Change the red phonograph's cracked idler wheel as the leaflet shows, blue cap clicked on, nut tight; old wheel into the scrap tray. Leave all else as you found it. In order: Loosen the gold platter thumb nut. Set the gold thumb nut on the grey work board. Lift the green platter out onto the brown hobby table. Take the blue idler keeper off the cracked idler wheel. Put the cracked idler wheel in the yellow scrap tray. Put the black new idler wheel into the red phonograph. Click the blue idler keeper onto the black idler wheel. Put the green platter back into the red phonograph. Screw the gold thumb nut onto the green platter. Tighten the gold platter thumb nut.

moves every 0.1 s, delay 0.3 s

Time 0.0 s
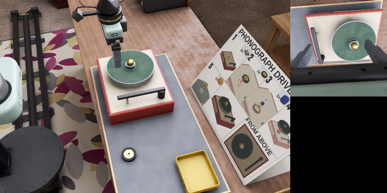C551 R473647418500600500472500596110e383583426

hold
B500496500
B500485500
B501470500
B501457499
B501448499
B501443499
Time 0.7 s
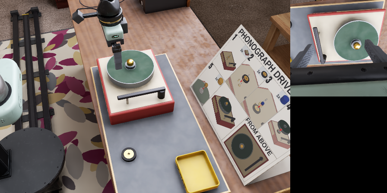C551 R474647415500600500471500596110e384583423

B501442500
B501446500
B501454499
B501465499
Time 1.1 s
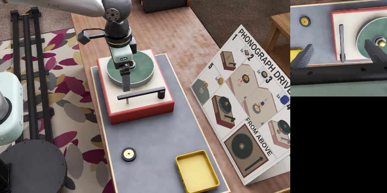C551 R482647392500600500472500596110e390583402

B500478500
hold
hold
hold
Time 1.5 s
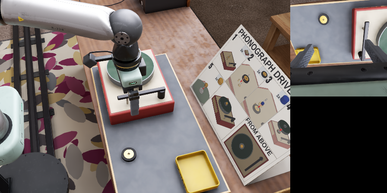C551 R487647373500600500472500596110e397583382

hold
hold
R500500502500502500500
R499502512500514500500
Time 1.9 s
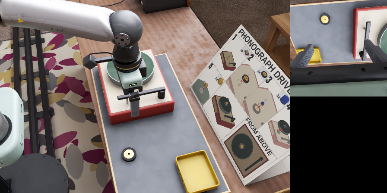C551 R487647373500600500472500596110e397583381

R498504524500529500500
R498505534500540500500
R498506539500546500500
R497507541500549500500
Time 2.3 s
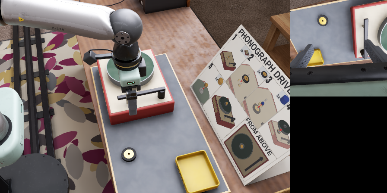C551 R487648377500600500487500599110e397583381

R497507542500550500500
R497507542500550500500
R497507542500550500500
R497506541500550500500
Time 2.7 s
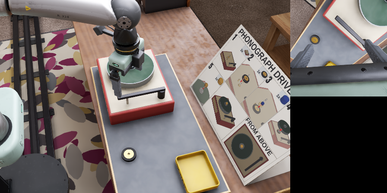C551 R486650394500600500555500584110e396582388

R498507541500550500500
R498507541500549500500
R497506541500549499500
R497506540500548499500
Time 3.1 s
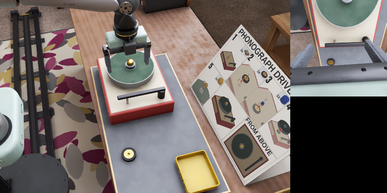C551 R484653412500600500598500522110e396583395

R497507537500545500500
R498505529501535500500
R499503519501522500500
R500501508500511500500
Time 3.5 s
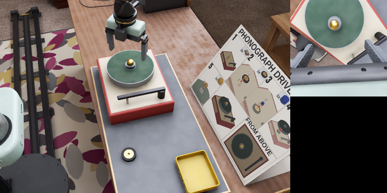C551 R483656430500600499587500450110e397585404

hold
hold
R502512498500510500460
R504525497500520499460
